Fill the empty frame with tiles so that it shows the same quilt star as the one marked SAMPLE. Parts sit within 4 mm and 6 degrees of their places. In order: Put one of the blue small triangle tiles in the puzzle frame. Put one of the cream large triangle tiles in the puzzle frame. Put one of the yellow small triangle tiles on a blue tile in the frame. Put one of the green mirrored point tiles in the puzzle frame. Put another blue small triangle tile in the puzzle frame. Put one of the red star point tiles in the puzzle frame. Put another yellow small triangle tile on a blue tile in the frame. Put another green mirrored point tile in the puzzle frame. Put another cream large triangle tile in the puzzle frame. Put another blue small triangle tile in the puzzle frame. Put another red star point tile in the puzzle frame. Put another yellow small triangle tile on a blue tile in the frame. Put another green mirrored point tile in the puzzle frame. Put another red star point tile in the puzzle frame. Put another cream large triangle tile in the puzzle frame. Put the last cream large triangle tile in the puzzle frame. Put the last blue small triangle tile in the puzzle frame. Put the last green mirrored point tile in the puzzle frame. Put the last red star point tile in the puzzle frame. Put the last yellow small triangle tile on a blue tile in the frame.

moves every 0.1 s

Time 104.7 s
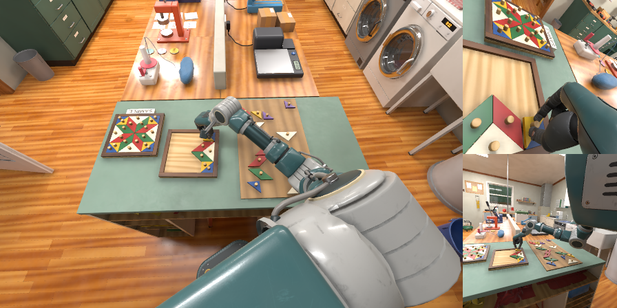C561 R471660364500600500418500557001t516534625i516557626m506544569r490541561l479540555e554621298 E468560

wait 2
R500500500500497500500
R500501500500495500500
R500502500500495500500
R500504499
R500505499
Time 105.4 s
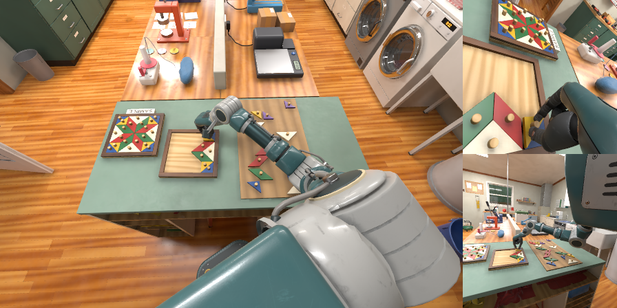C561 R471661364500600500415500552001t516534625i516557626m506544569r490541561l479540555e554621299 E468560

R500504498
R500502498
R500501498
hold
R500500499
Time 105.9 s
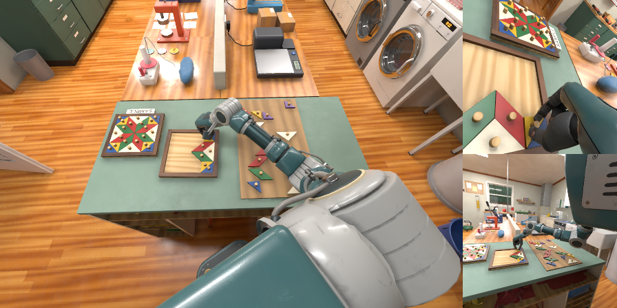C561 R471662364500600500415500552001t516534625i516557626m506544569r490541561l479540555e554621298 E468560

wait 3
R500500498t500503499i500497499
R500500498500501500500t499500500i500499500
Rt500499500i500501500
Rt500498500i500502500
R500499499t501498500i500502500
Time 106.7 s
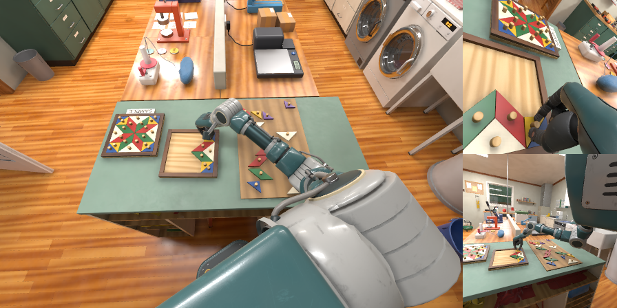C561 R471663364500600500415500553003t516533625i516559626m506544569r490541561l479540555e554621298 E468560

R500497499t501497500i500503500
R500491499t500496500i499506500m500500502r500500502l500500502
R500485499r500499503l500499503
R502483498t499498500m500500502
R505484497m500500502r500500502l501499503
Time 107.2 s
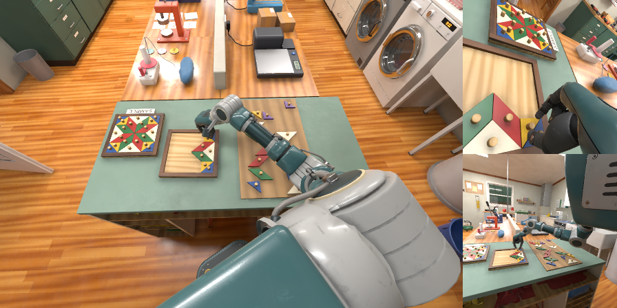C561 R472658364500600500415500553011t516528625i516565626m506544571r490540564l478539557e555620299 E468560

R512490495500499500500m500500502r500500502
R520496493m500500502r500500502
R531499490500499500500m500500502l500500501
R539499487500499500500e535494483
R548499484500498500500
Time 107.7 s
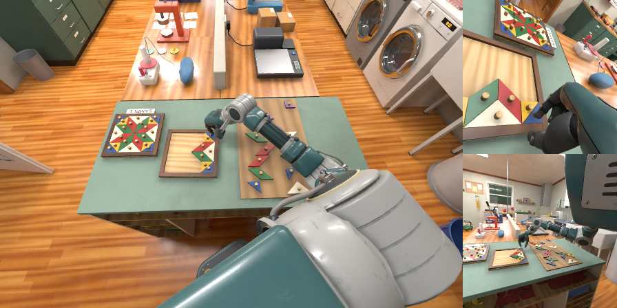C561 R484655361500600500415500552011t515528625i515565626m506544574r490540566l479539560e566618295 E468560

R554500482500498500500
R557500482500498500500
R558500482500498500500
R557499482500497500500e544473473
R557499482e539473471
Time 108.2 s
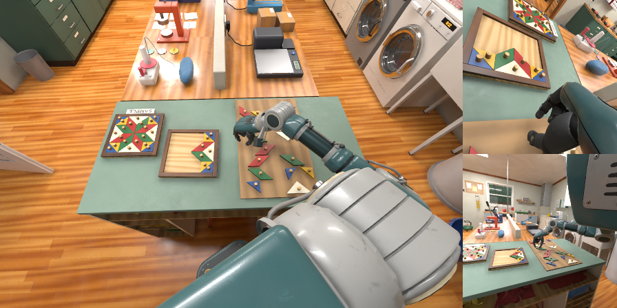C561 R512656353499600501413499549011t515528625i515565626m506544574r490540566l479539560e590607283 E468560

R557500481499498499500e534474469
R557500481499498499500e529475468
R557500482e523478466
R556500483500498500500e517482466
R552500484500498500500e512487469
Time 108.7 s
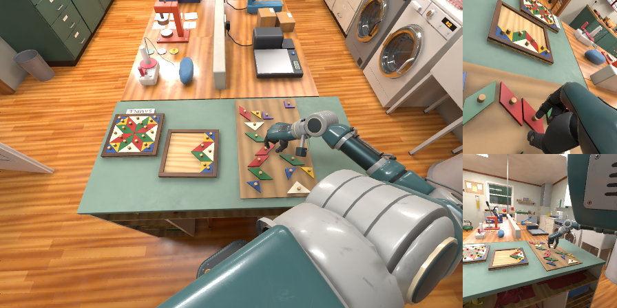C560 R540656345499600501411499546011t515528625i515565626m506544574r490540566l479539560e603596266 E468560

R545500485499498499500
R536502488499498499500
R527503492
R517504494
R509504497
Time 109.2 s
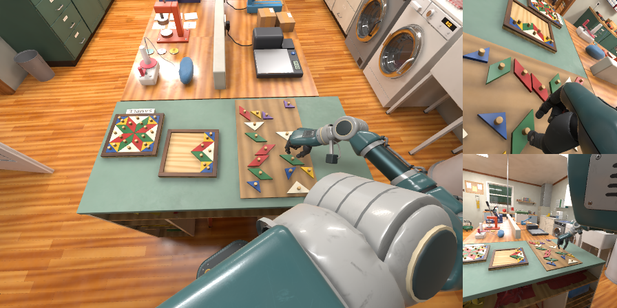C560 R558657340499600500410499544011t515528625i515565626m506544574r490540566l479539560e606593256 E468560

R503503498
hold
hold
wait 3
R498500500
hold
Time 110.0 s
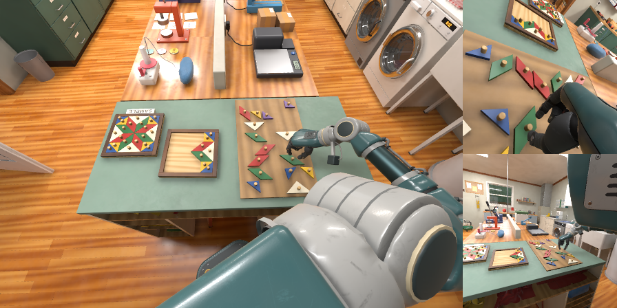C560 R559657340500600500410500543011t515528625i515565626m506544574r490540566l479539560e606593256 E468560

hold
hold
R500505500
R500510500
R499514500
R499513500t500504500i500496500
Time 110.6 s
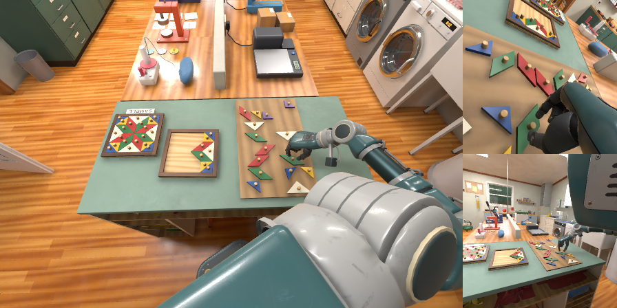C560 R559662340500600500410500544011t515528625i515565626m506544574r490540566l479539560e605594256 E468560

R499511499t499506500i500494500
R499507499t500506500i501493500
Rt500506500i501493500
Rt500506500i501493500
Rt500502499i500497499
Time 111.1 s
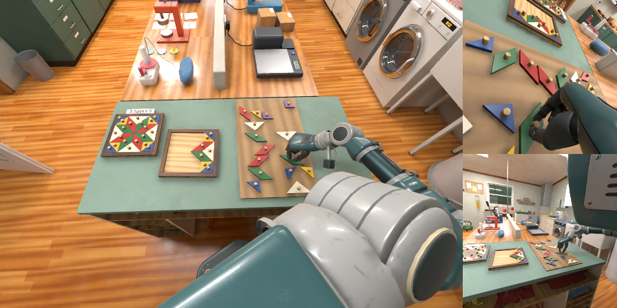C560 R559664340500600500410500544001t515535625i516558627m506544574r490540566l479539560e604595257 E468560

Rt500505498i500494497m500499499r500500498l500500498
Rm500500497r500500497
R499496499t500508498i501492498l501500497
R499490499i501493499m500500497r500500497l501501498
R498484500
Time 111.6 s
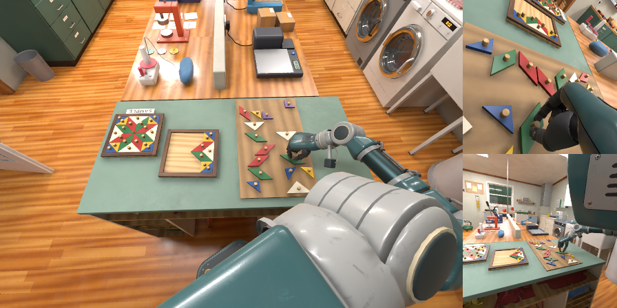C560 R559662340500600500410500544001t514535625i516558626m506544570r490540562l479539556e605595256 E468560

R497481500500501500500t501507499i501492498m500500498r500501498l500501498
R492482501500503500500
R487485502500506500500
R480491504500509500500
R473496505500512500500
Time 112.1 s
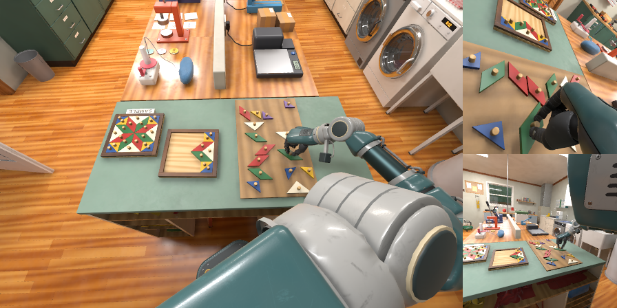C560 R553655341500600500414500552001t514535625i516557626m506544569r490541561l479540555e605593256 E468560

R466499506500515500500
R461500508500518500500
R458500508500519500500
R456500508501520500500
R456499508501520500500
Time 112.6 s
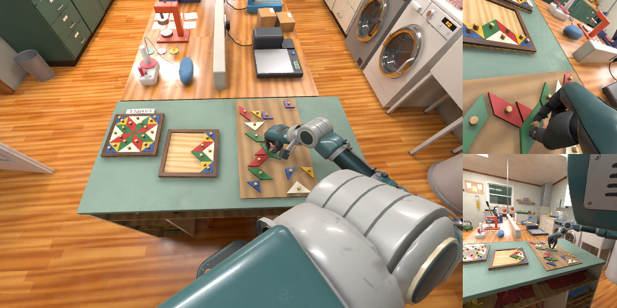C560 R533655345500600500435500576001t514535625i516557626m506544569r490541561l479540555e599603260 E468560

R456499509501520500500
R457500509500520500500
R457500509500521500500
R457500508500521500500
R457499508501520499500
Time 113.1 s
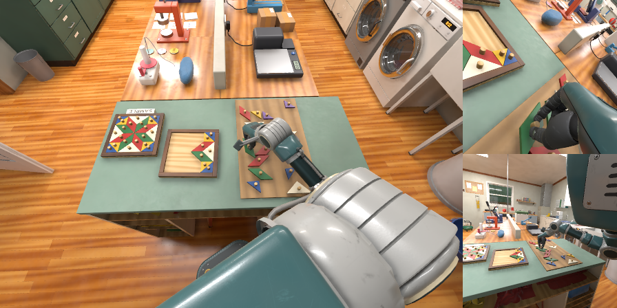C560 R512655350499600499465500594001t514535625i516557626m506544569r490541561l479540555e577622265 E468560

R457500508501520499500
R457499508501520499500
R457500508500520500500
R457499508500520500500
R457500508500520500500e452505520
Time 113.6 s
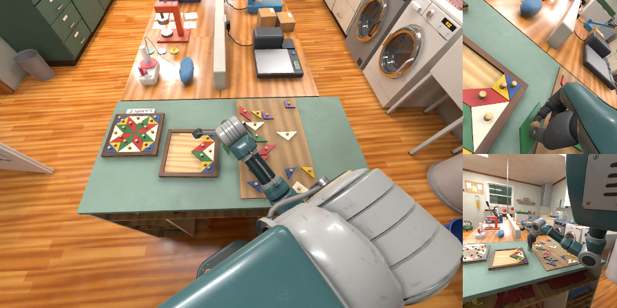C560 R491655354499600499499501600001t514535625i516557626m506544569r490541561l479540555e548633270 E468560

R457499507501520499500e463498528
R458500508501519499500e468494534
R458500508500519500500t502507498i501493498m500500499e465492534
R460499508500519500500e465490533
R463498506501517500500e463489525
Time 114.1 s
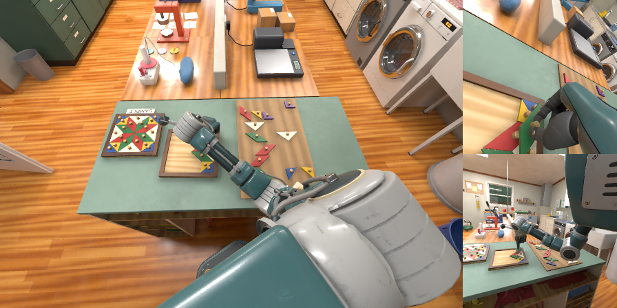C561 R470655358500600500532500595001t515535625i516557627m506544568r490541561l479540555e530630285 E468560

R470499505501514500500e465491515
R476501503500511500500
R484504502500508500500
R490507501500505500500
R495509500
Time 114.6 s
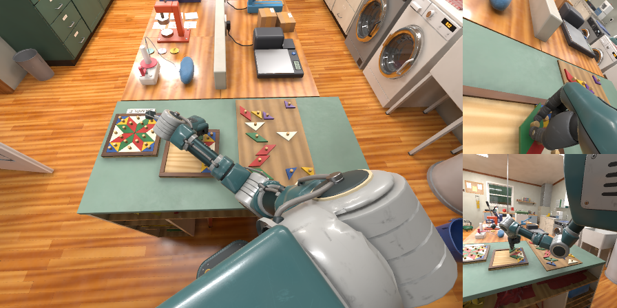C561 R462657360500600500546500589001t515535625i516557627m506544568r490541561l479540555e517627289 E468560

R498508499
R499506498
hold
hold
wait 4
R501499498
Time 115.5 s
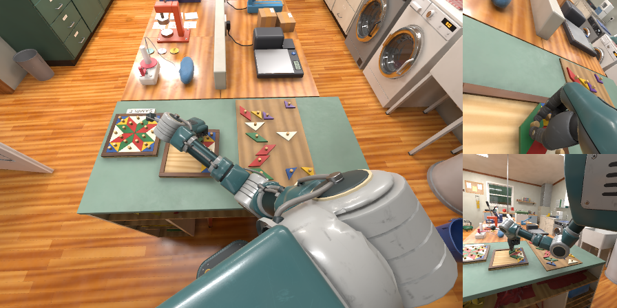C561 R461659360500600500546500589001t515535625i516557627m506544568r490541561l479540555e516627288 E468560

hold
hold
hold
R499501499501501500500
R498503499
R498505499501500500500
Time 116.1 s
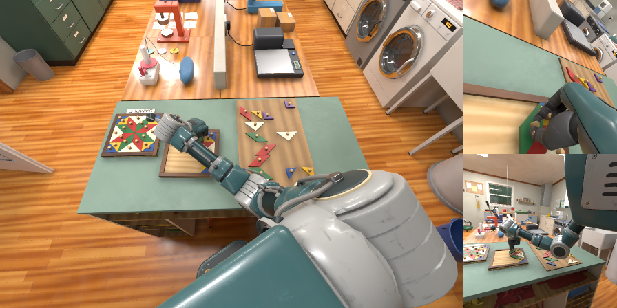C561 R461660360500600501547500588001t515535625i516557627m506544568r490541561l479540555e516627288 E468560

R499505499
R500504499
R501503499
R502502500
R504501500
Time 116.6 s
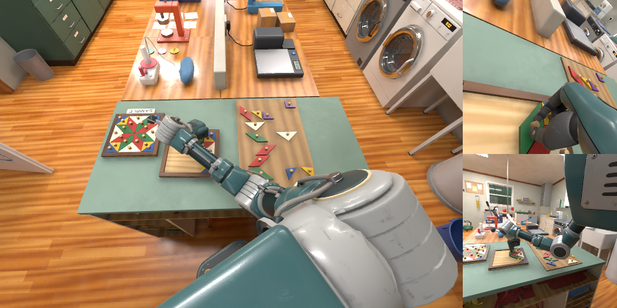C561 R461662360500600501547499588001t515535625i516557627m506544568r490541561l479540555e517627288 E468560

R503501500
R502500499
hold
R500499499
hold
hold
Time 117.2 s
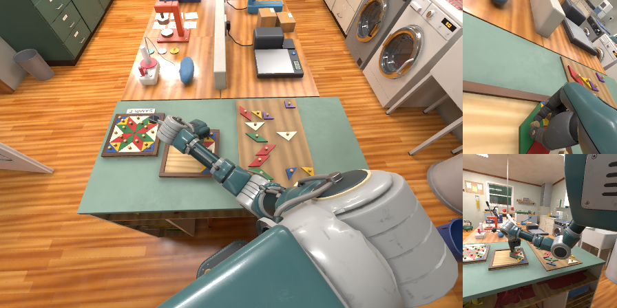C561 R462662360500600501547499588001t515535625i516557627m506544568r490541561l479540555e518628287 E468560

R500500499t500504499i501496499
Rt499500500i500499500
Rt500499500i500501500
Rt500498500i499502500
R500499499t501498500i500502500
R500497499t500497500i499503500
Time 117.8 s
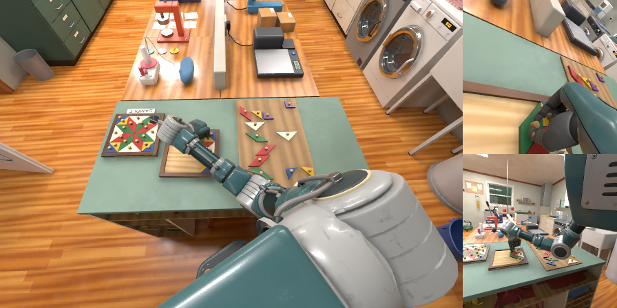C561 R462662361500600501547499588004t515532625i515560627m506544568r490541561l479540555e518628288 E468560

R499491499t500493499i499508499m500500502r500500502l500500502
R499485499t500495499i500507499m500499503r500499503
R501482499t500498499i500504499m500499504
R505485499m500499503r500500502l500500502
R512490500m500500502r500500502
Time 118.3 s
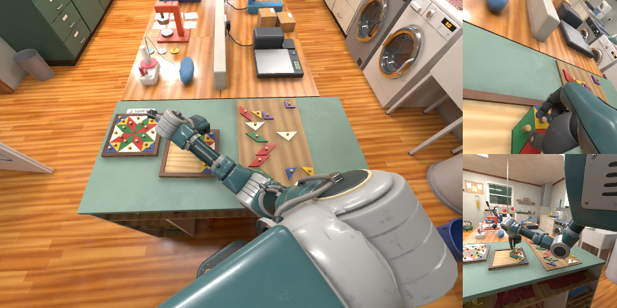C561 R464656361500600501547499588011t515528624i515566626m507543572r490540564l478540558e518627288 E468560

R520496500m500501502
R530499501
R538499502500501500500r500500501l500499501e531504499
R547499503
R553499504
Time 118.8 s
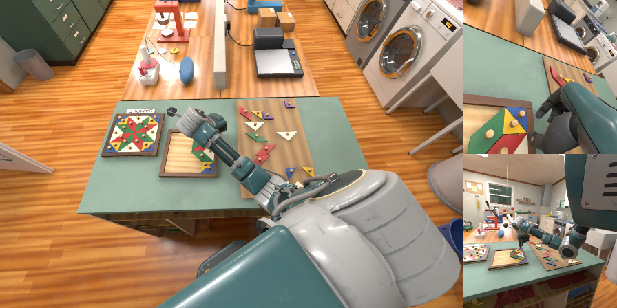C561 R482655363500600501547499588012t515528624i515566626m507544574r490540566l478539559e530629288 E468560

R556499504500501499500l501500501
R556499504500502499500
R556499504
R556499504500501500500e542495492
R556499504500501500500e542492492
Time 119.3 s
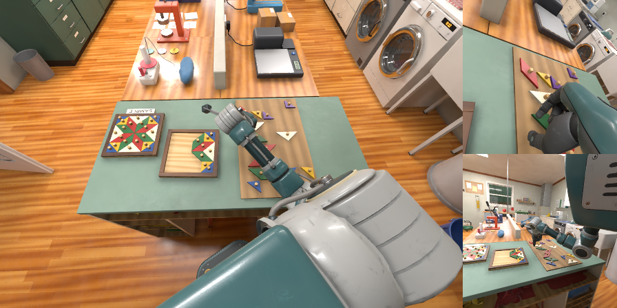C561 R510655366500600501549499587012t515528624i515566626m507544574r490540566l479539560e550629283 E468560

R556499504500502500500e540491491
R556499504
R556499504500501500500
R556499504500501500500
R555499503
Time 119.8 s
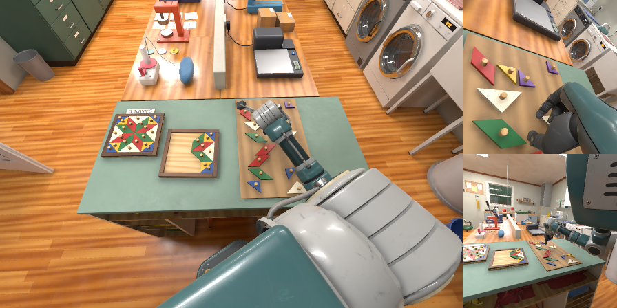C561 R538656369500600500551500586012t515528624i515566626m507544574r490540566l479539560e568624278 E468560

R550499503500502499500
R544499503
R535500502500501500500e519490494
R527501501e516491495
R517502500
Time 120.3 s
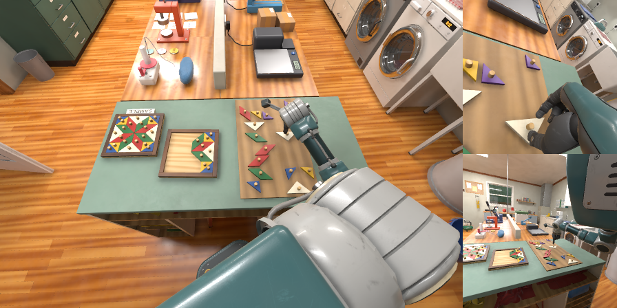C560 R556656371500600500552500585012t515528624i515566626m507544574r490540566l479539560e579619274 E468560

R509502500
R503502499
hold
hold
hold
R499505499
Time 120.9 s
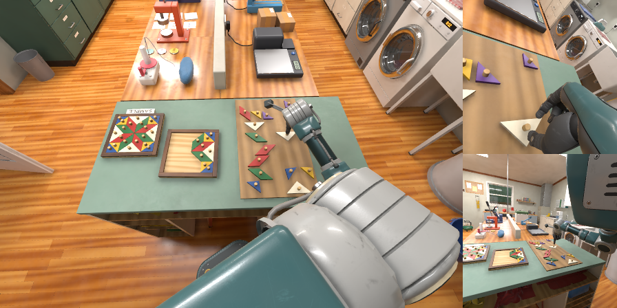C560 R558657371500600500552500585012t515528624i515566626m507544574r490540566l479539560e580619273 E468560

R499511499
R499516499
R499515499t500502500i500497500
R499511499t500505500i500495500
R499506499i500495500
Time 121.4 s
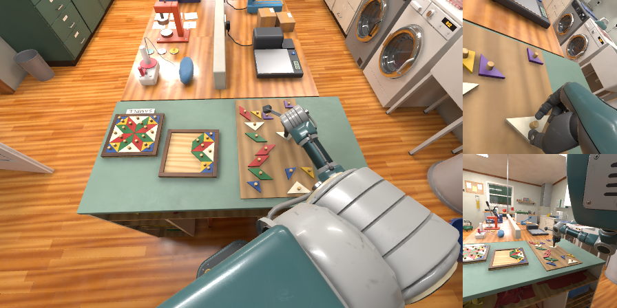C561 R557663371500600500552500585007t515531624i515562626m507544574r490540566l479539560e578620272 E468560

R500503499t500504500i501494500
Rt500504500i501494500
Rt500504500i501494500
Rt499500500i500498500
Rt500504499i500495498m500500499r500500499l500500499
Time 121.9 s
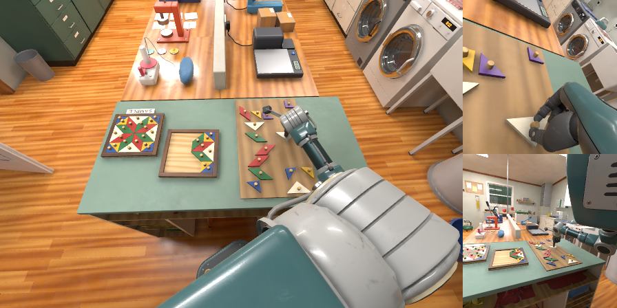C560 R558664371500600500552500585002t515533625i516558626m507544574r490540566l479539560e578620272 E468560

R499496498m500500497r500500497l500500497
R499490498t501507498i501494498
R498483499m500500497r500500497
R496480499t501506499m500500497r500501498l500501498
R490480499r500501498
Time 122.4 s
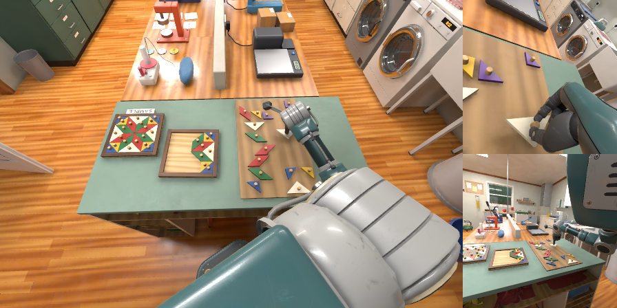C560 R557658371500600500552500585001t515534625i516557626m507544570r490541562l479540556e578620273 E468560

R483485499
R473490499e490503512
R462496499500501500500e484506514
R453499498
R445500498
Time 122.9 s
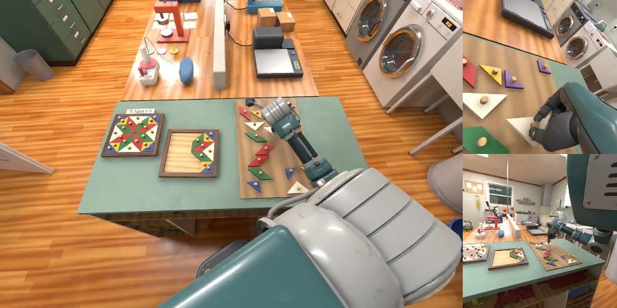C561 R540655370500600500553500585001t515534625i516557626m507544569r491541561l479540556e572622278 E468560

R440500497
R438500498500501500500
R439500497
R439499498
R439500497e458504516
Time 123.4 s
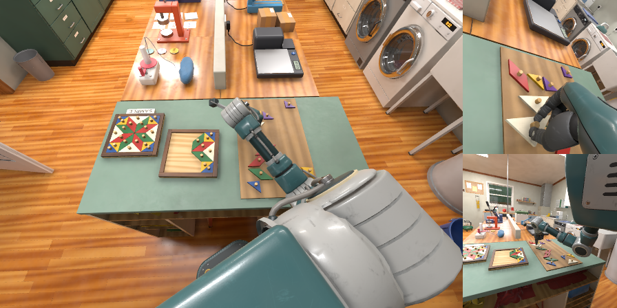C561 R510655369500600500554500584001t515534625i516557626m507544569r491541561l479540556e552628286 E468560

R439500498500501500500e456501516
R440500498e455499514
R439500498e453497512
R439500497e453495511
R439499497500501501500e452492510
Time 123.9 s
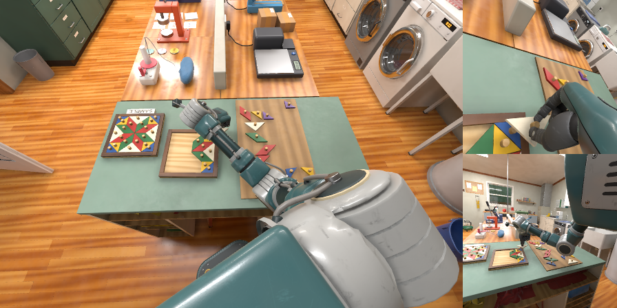C561 R479655368501600500555500584001t515534625i516557626m507544569r491541561l479540556e529627292 E468560

R443499498
R448499498
R457500498
R466501498501500500500
R477504498
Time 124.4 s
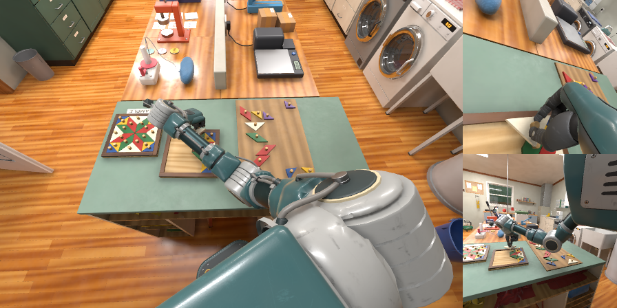C561 R457655368500600500556500583001t515534625i516557626m507544569r491541561l479540556e510622295 E468560

R486508498
R493510499
R497510498
R499507498
hold
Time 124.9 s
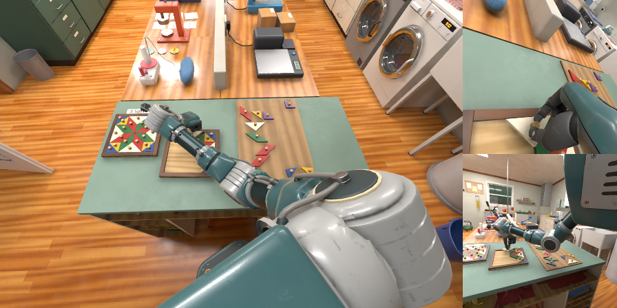C561 R455660368500600500556500583001t515534625i516557626m507544569r491541561l479540556e507621294 E468560

hold
hold
R500500499498501500500
R500501500
R500502500498501500500
R500504499
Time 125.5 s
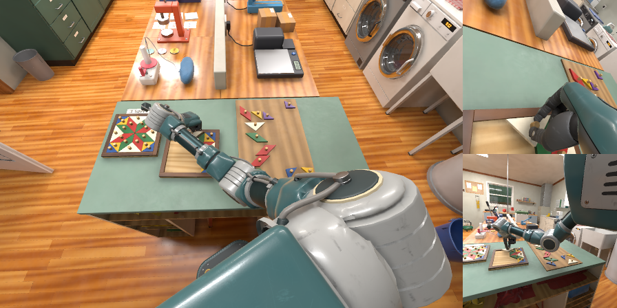C561 R455661368500600498556502583001t515534625i516557626m507544569r491541561l479540556e506621295 E468560

R500504499
R501504499
R503503500
R504501501
R503500501
